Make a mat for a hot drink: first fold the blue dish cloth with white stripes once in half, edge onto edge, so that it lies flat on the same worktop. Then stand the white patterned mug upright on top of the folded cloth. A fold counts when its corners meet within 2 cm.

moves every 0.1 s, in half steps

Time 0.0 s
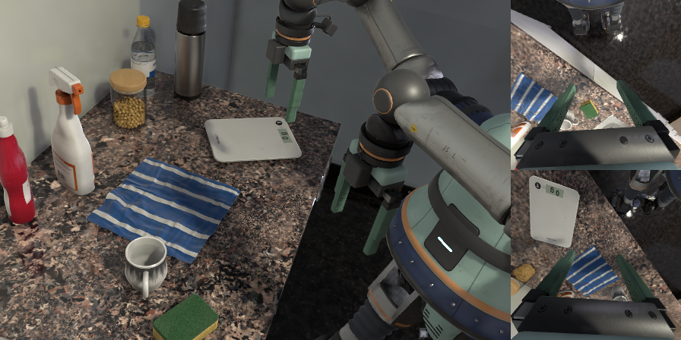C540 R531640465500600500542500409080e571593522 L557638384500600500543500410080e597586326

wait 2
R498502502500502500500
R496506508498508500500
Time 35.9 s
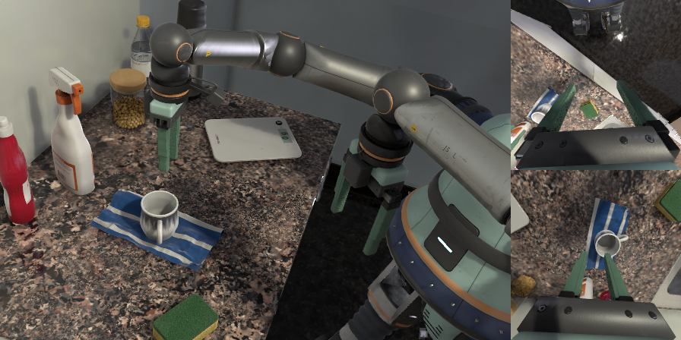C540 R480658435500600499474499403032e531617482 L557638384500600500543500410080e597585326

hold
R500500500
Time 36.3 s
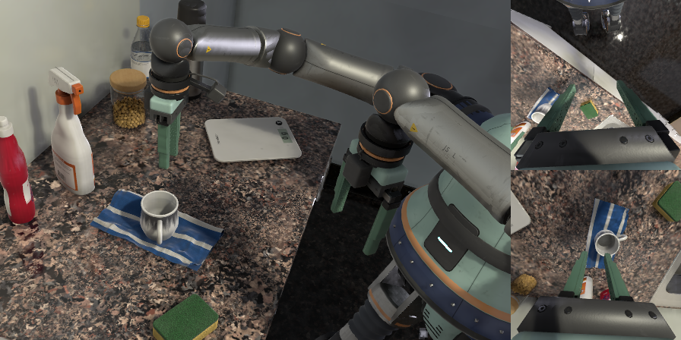C540 R481656435500600499474499403032e531616482 L557638384500600500543500410080e597585326

hold
hold
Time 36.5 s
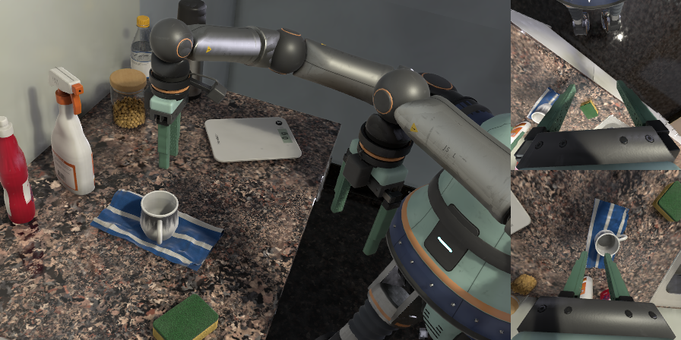C540 R481656435500600499474499403032e531616482 L557638384500600500543500410080e597585326

hold
hold
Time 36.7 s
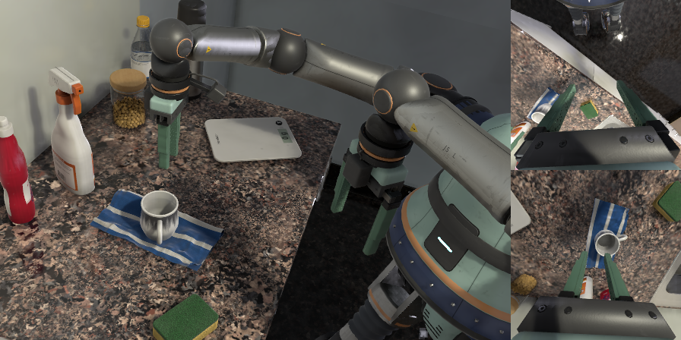C540 R481656435500600499474499403032e531616482 L557638384500600500543500410080e597585326

done
